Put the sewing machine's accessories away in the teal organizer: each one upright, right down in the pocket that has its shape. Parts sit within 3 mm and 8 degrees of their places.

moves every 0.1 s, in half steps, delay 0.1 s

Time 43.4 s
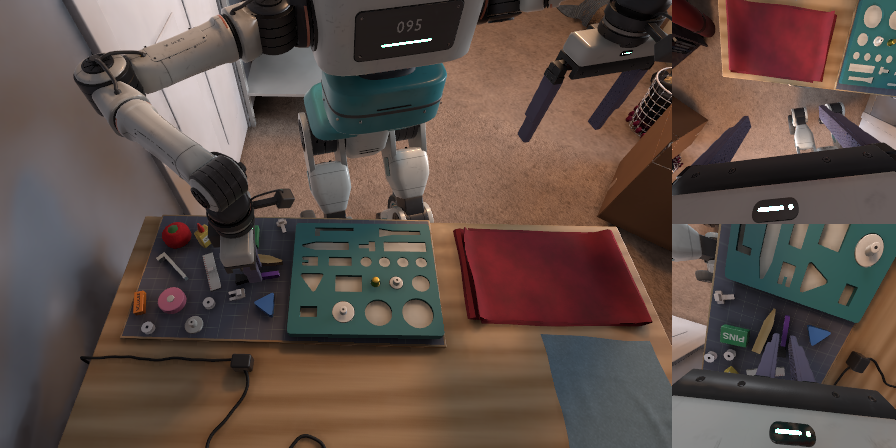C556 R460665339500600500515500401018e406596392 L598613383500600500403500477128e651565433

hold
R502508499
R501518497
R501520497
R500516500
R500508500
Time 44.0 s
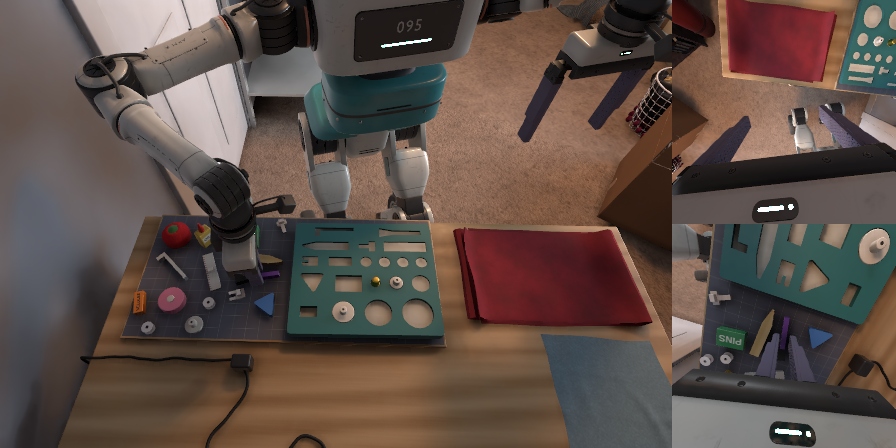C556 R460668339500600500515500401018e406597391 L598613383500600500403500477128e651565433

hold
R500500500
R500500500500500500482
hold
hold
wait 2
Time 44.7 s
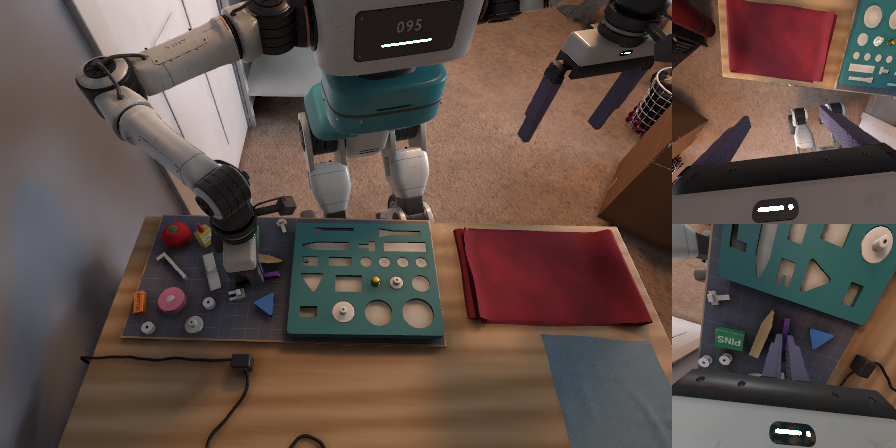C556 R460669339500600500515500401008e406597391 L598613383500600500403500477128e651565433

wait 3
R503476501
R510454503
R535442512500504500500e509482485
R566444523e523482467
R595458532501506502500e541484453
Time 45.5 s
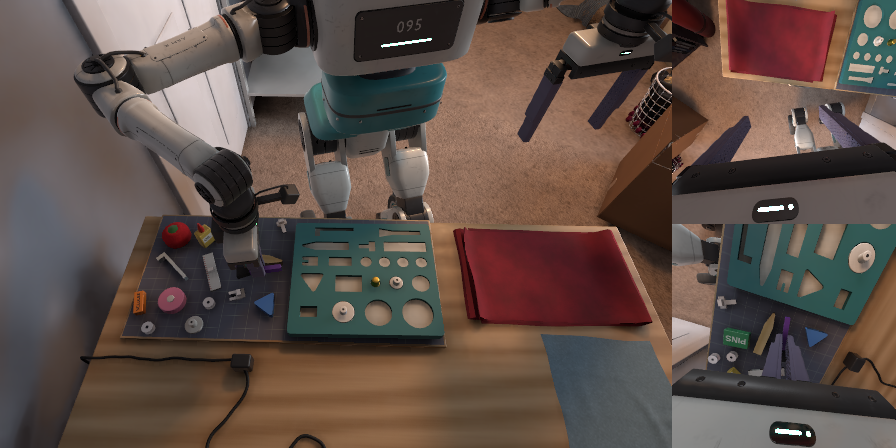C556 R464661340501600500514500401008e407595390 L598613383500600500403500477128e651565433

R615476539500508500500
R623490541500508500500
R625498542501508497500
R625502542501508497500
R623502542501508497500e596494444 Le500502500
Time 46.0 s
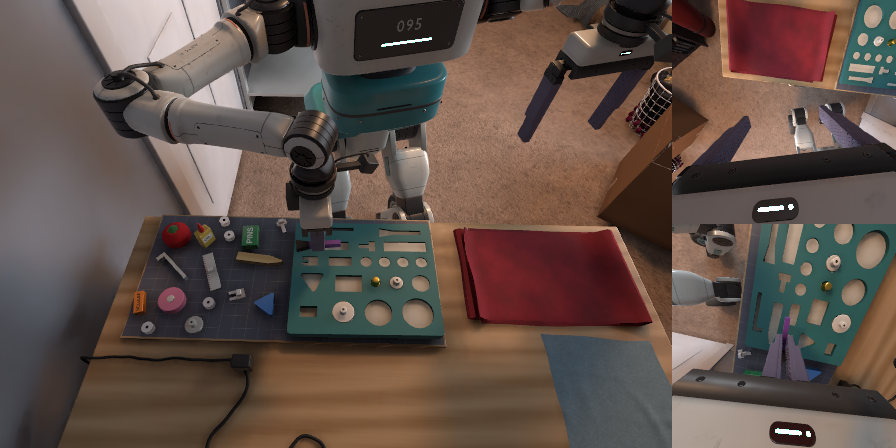C556 R495654350499600500507500400008e424593374 L598613383500600500403500477128e651565433

R623502542500508500500e602492449
R620504539499508498500e606498459
R602520534499506498500e596510471
R580536526501506497500e575516482
R545540514
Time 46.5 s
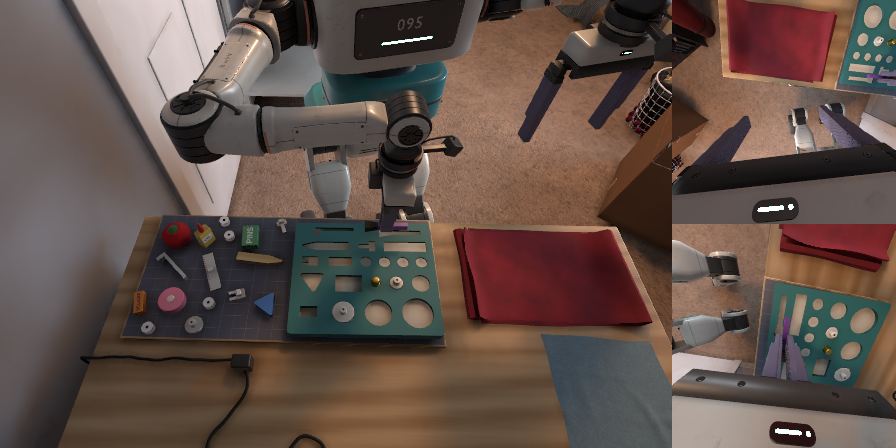C556 R527656361499600500500500400008e452592361 L599614383500600500403500477128e651565433

R518532506
R503518501
hold
hold
hold
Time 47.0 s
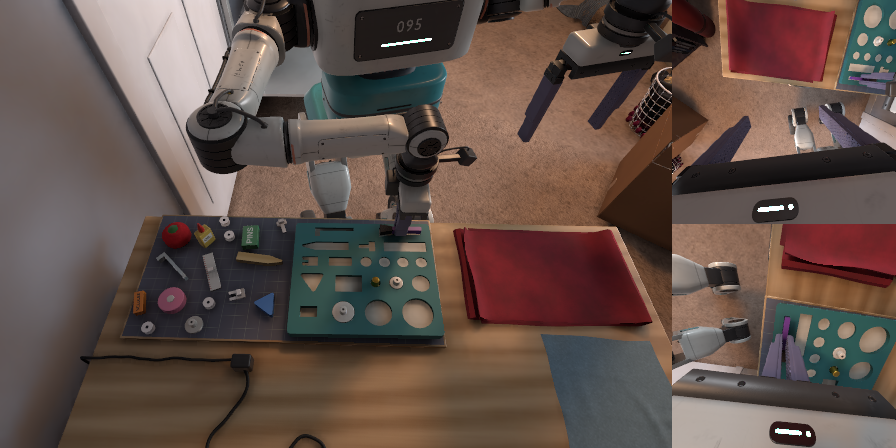C556 R533663363500600500498500400008e458596360 L598613383500600500403500477128e651565433

R500502500
R500504500
R500510500
R500514500
R500510500
hold
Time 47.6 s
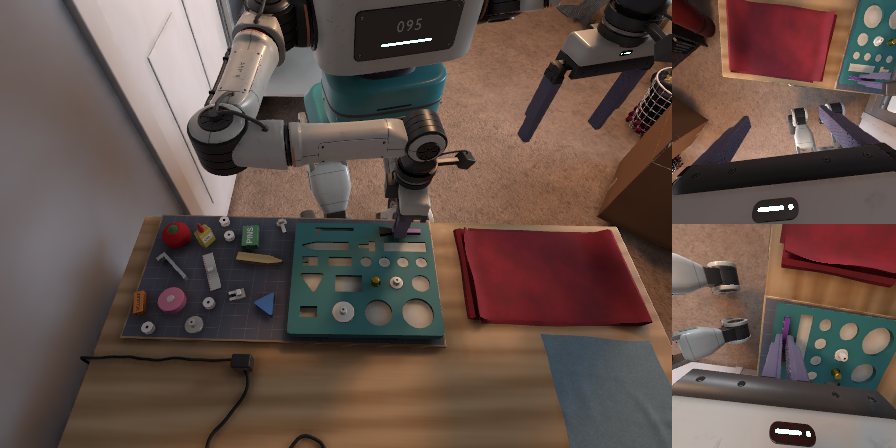C556 R533665363500600500498500400008e458597360 L598613383500600500403500477128e651565433

hold
R500502500500500500510
R500502500500500500507
hold
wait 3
R497488499
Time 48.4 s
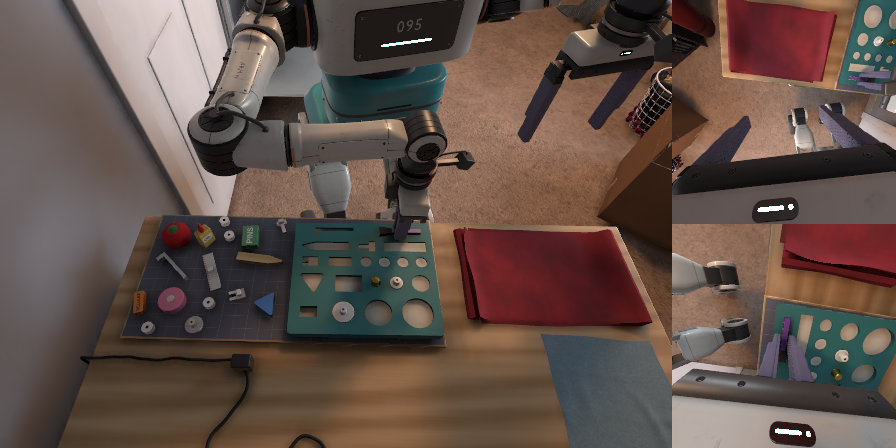C556 R533666363500600500498500400015e458597360 L598613383500600500403500477128e651565433

R495468498
R479456491498498501507
R450456479500494500500
R417466465500490500500
R390482454500488500500
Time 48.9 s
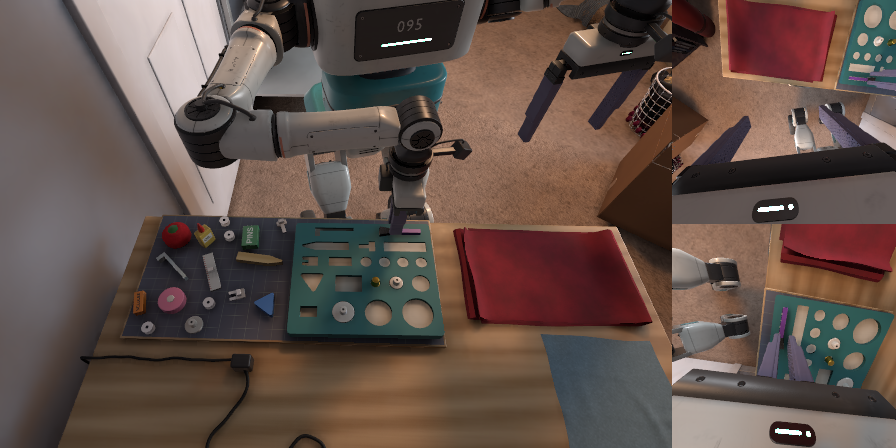C556 R528657361500600500500500400015e452593361 L599613383500600500403500477128e651565433

R378494450501488502500
R374498450501486502500
R374500450501486502500
R376500449501488502500
R375502448499486503500e429496559
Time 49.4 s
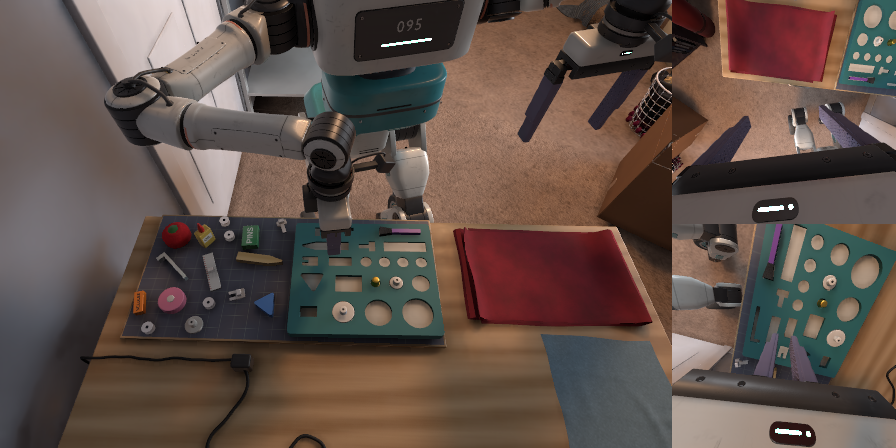C556 R495655347501600500513500401022e424593373 L598613383500600500403500477128e651565433

R375504448498486501500
R378516450500486500500
R383534453501488502500
R404542461499490503500
R440540475499492503500
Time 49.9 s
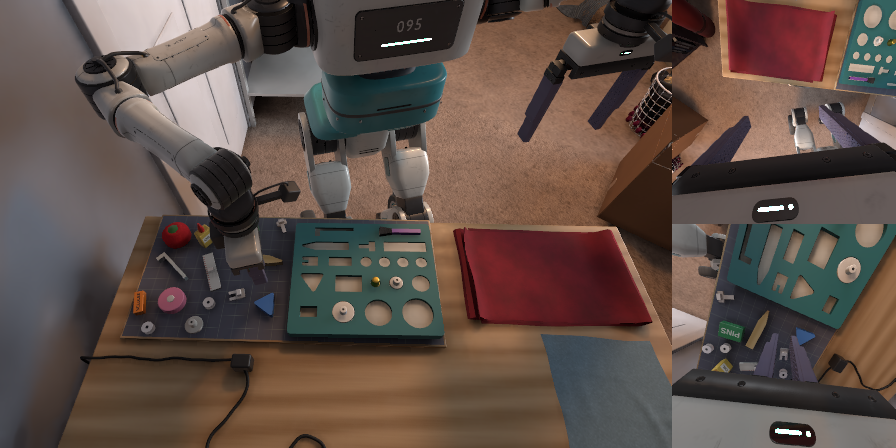C556 R461659334501600501525500403022e409594388 L598613383500600500403500477128e651565433

R471528486
hold
R499502498498500501500
hold
R501500502
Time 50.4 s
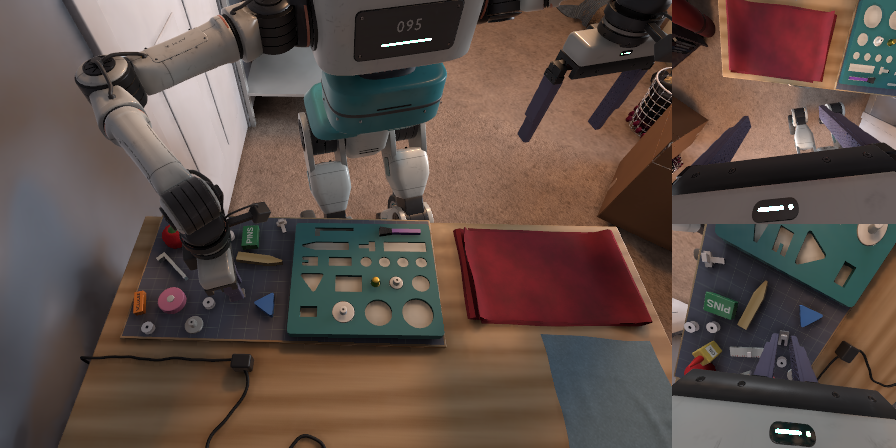C556 R452665330500600500528500404022e407596390 L598613383500600500403500477128e651565433

hold
hold
R502508499
R502516499
R502520499
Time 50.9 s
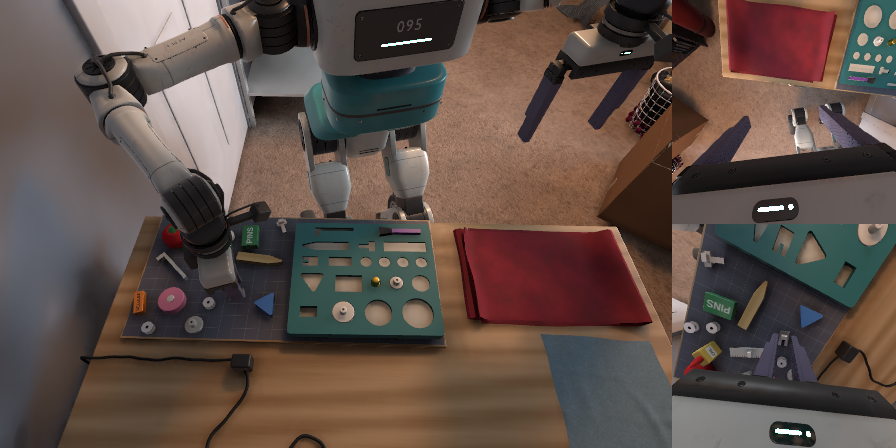C556 R452665330500600500528500404022e407596390 L598613383500600500403500477128e651565433

R500518500
hold
hold
R500500500500500500486
hold
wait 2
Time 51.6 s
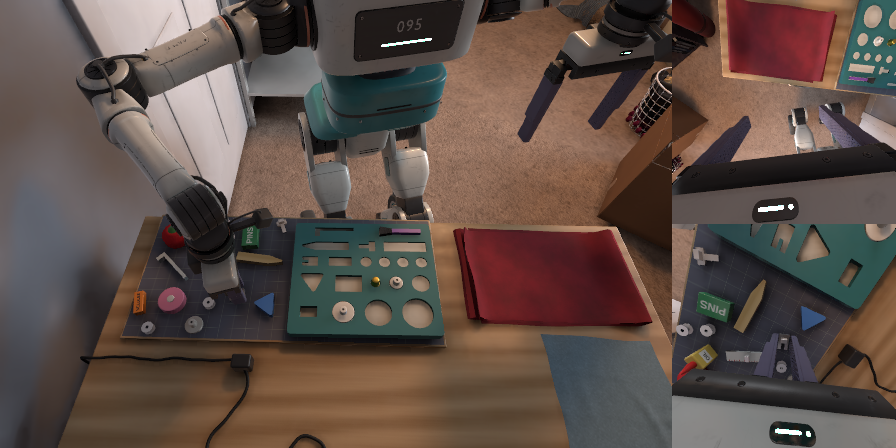C556 R452669330500600500528500404022e407597390 L598613383500600500403500477128e651565433

hold
hold
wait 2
R503478501
R510458504500502500500
R538452519500510500500
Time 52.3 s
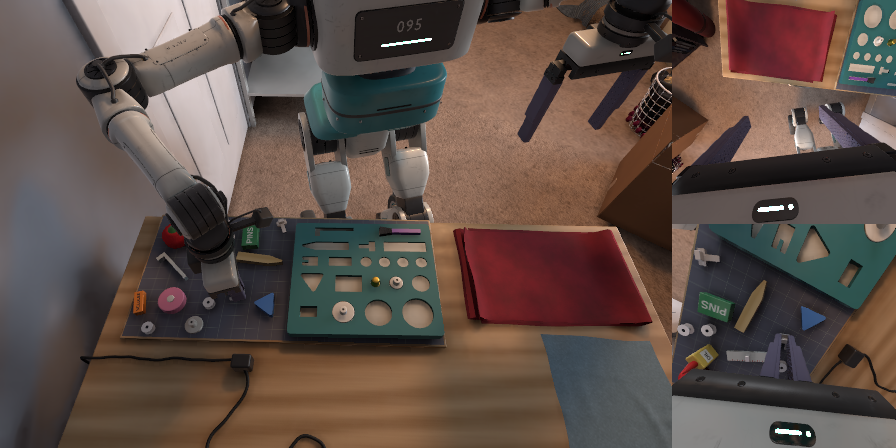C556 R453667330500600500528500404011e407597390 L598613383500600500403500477128e651565433

R575458534500518500500e513484479
R606472547500526500500
R623490558502530499500
R614508553502528499500
R590518541501524497500
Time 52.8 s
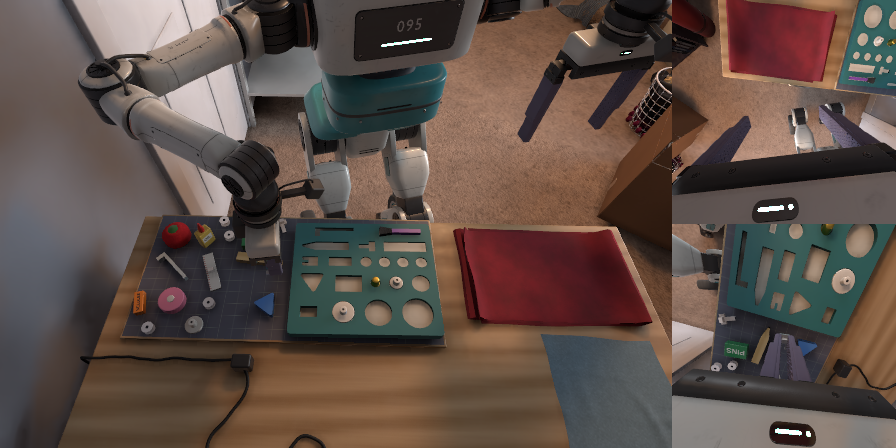C556 R475658340499600499510500400011e413594383 L598613383500600500403500477128e651565433

R551524524501514497500
R519522510
R504514500
R500506500
hold
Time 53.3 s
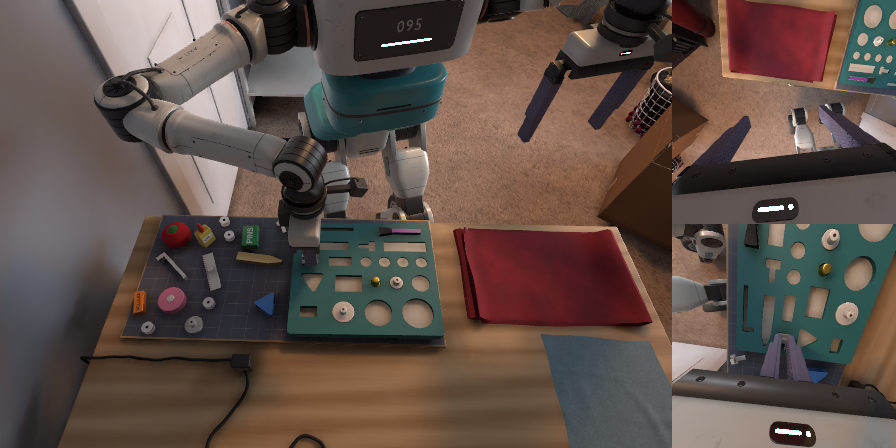C556 R488663346500600500499500400011e419596377 L598613383500600500403500477128e651565433

hold
hold
R500502500500502500500
R500508500
R500512500
R500508500
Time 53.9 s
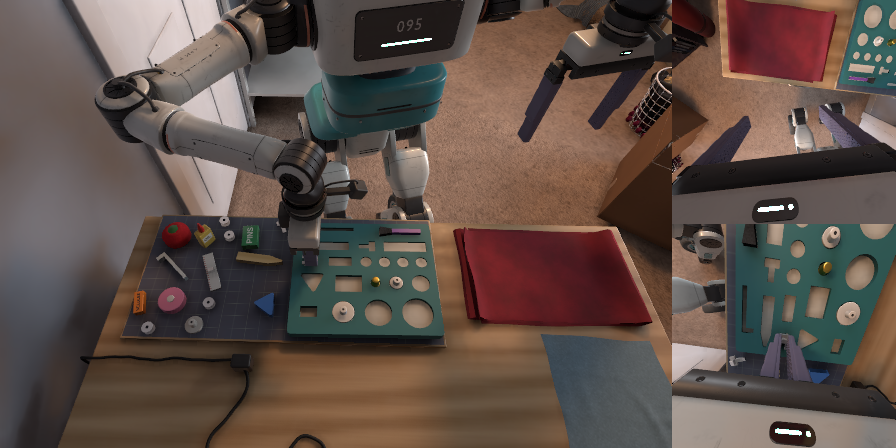C556 R488664346500600500498500400011e419597377 L598613383500600500403500477128e651565433

hold
hold
R499502498500500500510
R499502498500500500507
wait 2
R500500500
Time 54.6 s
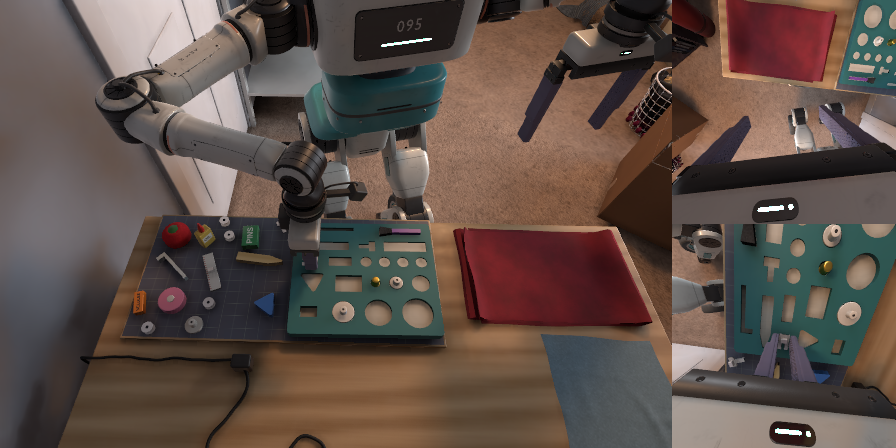C556 R487665346500600500498500400021e419597377 L598613383500600500403500477128e651565433

hold
R500490500
R500476500
R493468503500500500512
R480470508500502500500
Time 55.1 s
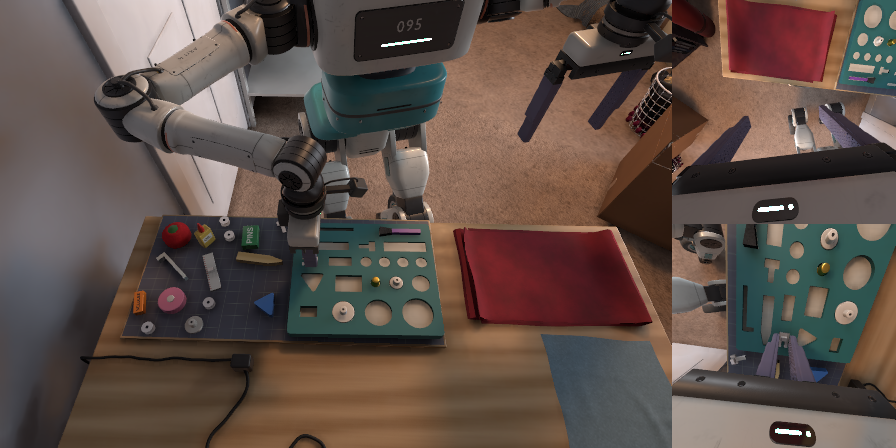C556 R487662346500600500498500400018e419596377 L598613383500600500403500477128e651565433

R453480517500504500500
R418492532500508500500
R392498542500512500500
R381500547500514500500
R381508547501514502500
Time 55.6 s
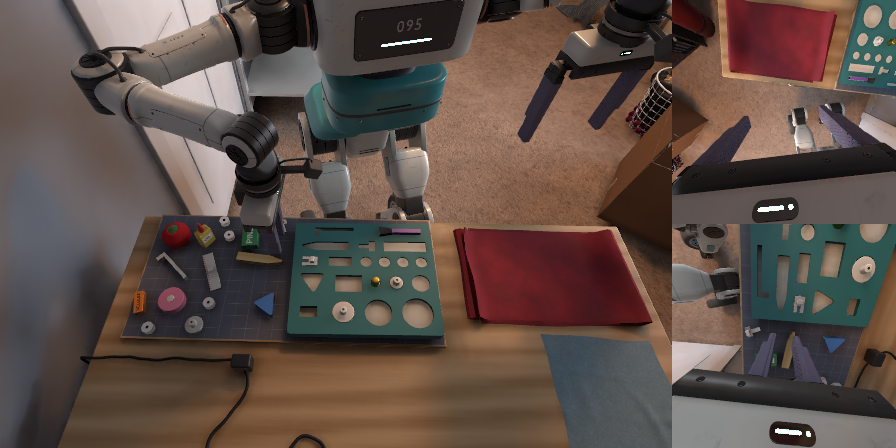C556 R467658354501600499491499400030e406595392 L598613383500600500403500477128e651565433

R384524545503514501500
R404532535503510501500
R440532522501506502500
R472522511
R489510505
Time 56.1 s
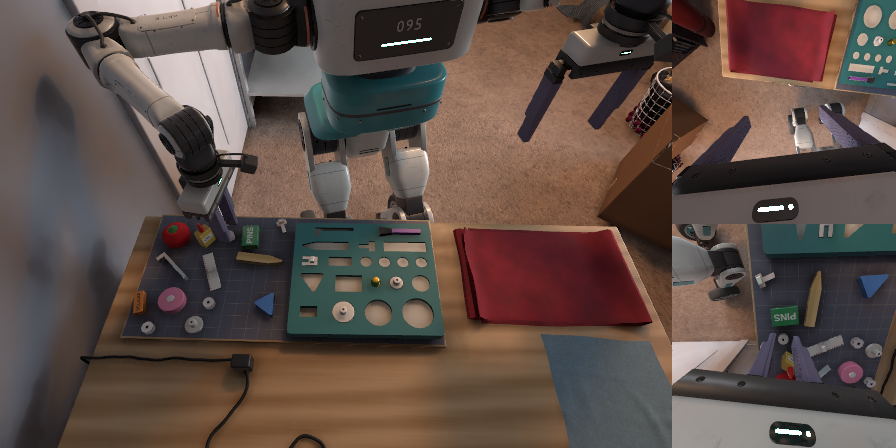C556 R443665363500600500481500402030e393593419 L598613383500600500403500477128e651565433

hold
hold
hold
R501508497500502500500
R501516497
R502520499
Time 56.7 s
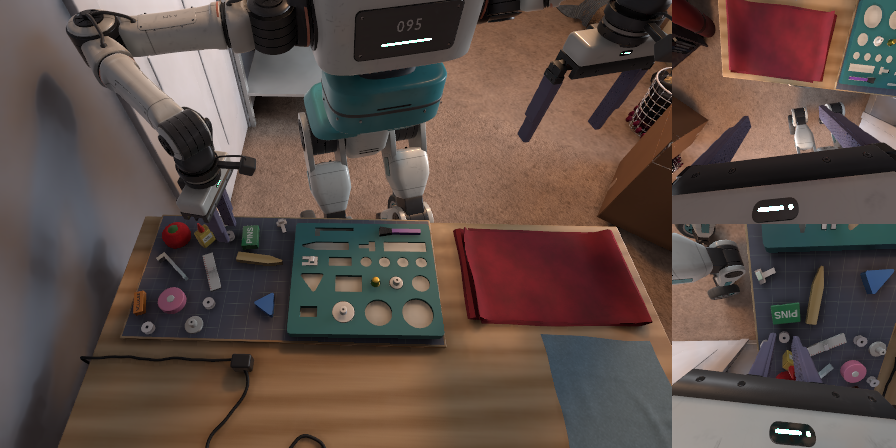C556 R442666363500600500481500402030e393593420 L598613383500600500403500477128e651565433

R502516499
R500508500
hold
hold
R500500500500500500483
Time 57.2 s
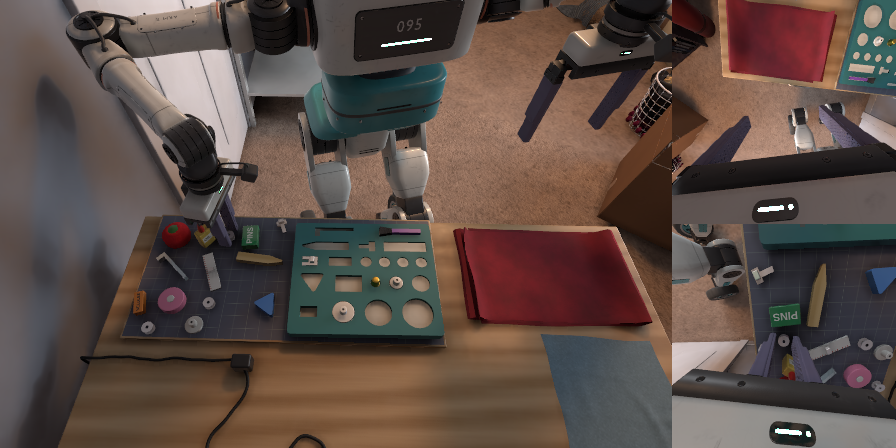C556 R442669363500600500481500402030e393593419 L598613383500600500403500477128e651565433

hold
hold
hold
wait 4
R502476499
R510452498
